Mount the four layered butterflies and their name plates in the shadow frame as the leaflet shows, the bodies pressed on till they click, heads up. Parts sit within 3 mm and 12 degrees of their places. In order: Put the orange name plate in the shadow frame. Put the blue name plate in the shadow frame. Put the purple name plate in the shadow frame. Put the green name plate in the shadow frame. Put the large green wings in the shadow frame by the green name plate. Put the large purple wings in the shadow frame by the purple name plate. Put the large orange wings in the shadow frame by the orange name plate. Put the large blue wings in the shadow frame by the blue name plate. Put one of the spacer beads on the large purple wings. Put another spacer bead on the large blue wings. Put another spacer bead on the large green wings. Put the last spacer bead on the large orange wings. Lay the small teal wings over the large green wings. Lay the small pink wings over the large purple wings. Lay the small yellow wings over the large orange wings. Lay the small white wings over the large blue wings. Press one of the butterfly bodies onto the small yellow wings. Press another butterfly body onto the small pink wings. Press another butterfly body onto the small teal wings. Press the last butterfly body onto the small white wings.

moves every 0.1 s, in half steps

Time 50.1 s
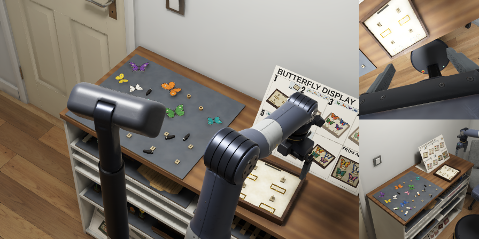C546 R587798491500600499572499431110e535713429

R501500498
B500502501
B501509502
R498498499 B502518503
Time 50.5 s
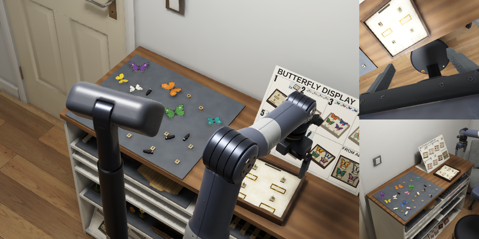C546 R586798493500600499572500431110e534713431

B502526505
B503534508
B503541509
B504547510
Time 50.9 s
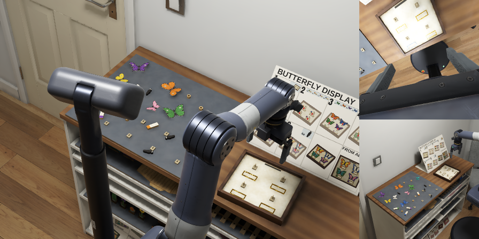C546 R572798507500600499574500433110e524713442

B505553512
B505559513
B505564514
B505567514
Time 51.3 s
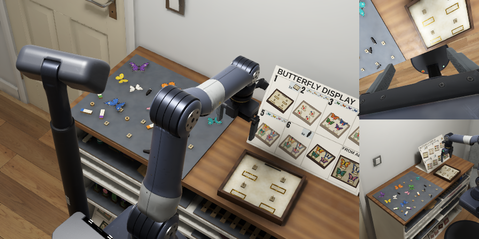C546 R553798526500600499576499435110e505713461

B505568515
B505568515
B506569515
B506567515
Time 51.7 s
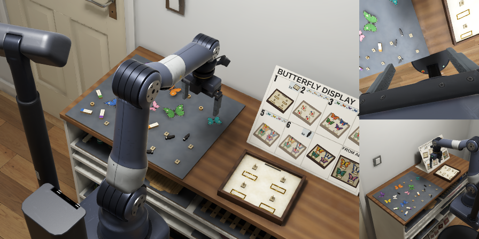C546 R527798550500600499579499439110e482713484

B505565514
B505561513
B505558512
B504551511
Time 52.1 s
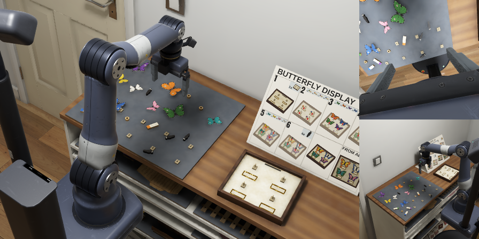C546 R500798574500600499582499443110e460713503

B503544510
B503537509
B503530507
B502522504
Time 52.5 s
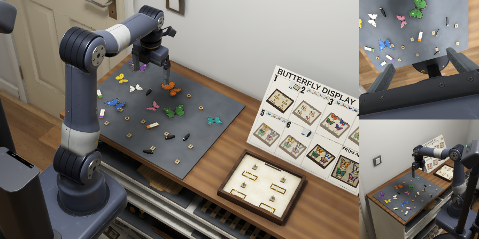C546 R486798585500600499583499445110e446713514

B501514503
hold
hold
hold
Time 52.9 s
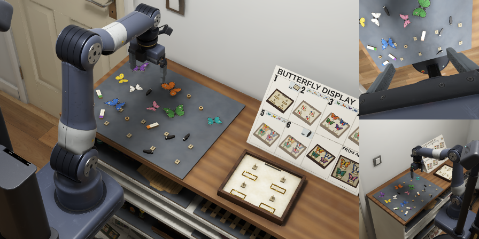C546 R484798586500600499584499445110e443713516

hold
hold
hold
R501500498500500500494
R501508498
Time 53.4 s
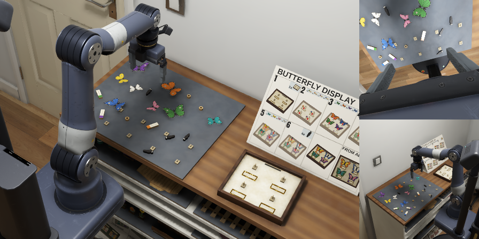C546 R484798586500600499584499445107e444713516

R501518496500496500494
R504536495500484500494
R504554495500470500494
R507570494500456500494
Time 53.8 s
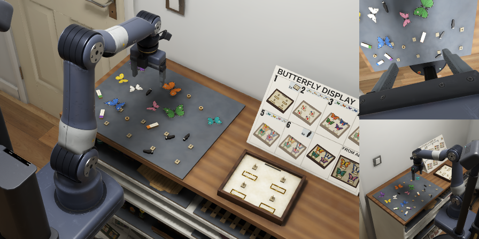C546 R484806586500600499590499456095e445714518

R507580492500444500494
R507584492502440501494
R506588491502438501494
R507588492501436498494
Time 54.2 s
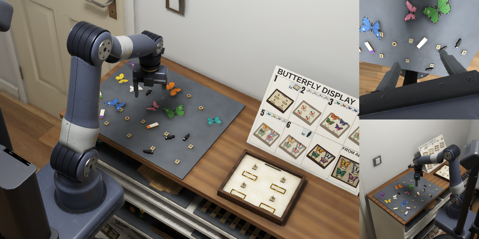C546 R485822584500600499600500493083e450717525

R507588492501436498494
R506576491500446500494
R505566493502456501494
R504552495503470499494
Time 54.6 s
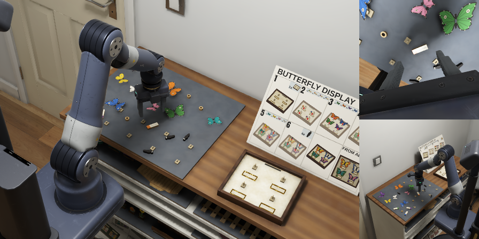C546 R487842583500600500592501540071e456721534

R504538495501484498494
R501524496500494500494
R501514498500500500494
R501506498500502500494
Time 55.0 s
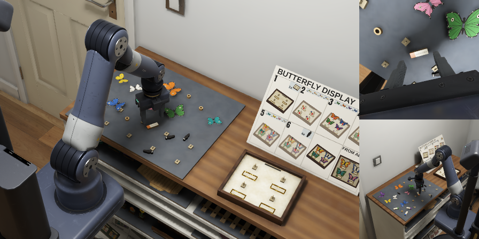C546 R487848582500600500588500547059e458724537

R501500498500500500496
hold
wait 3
R499498497
hold
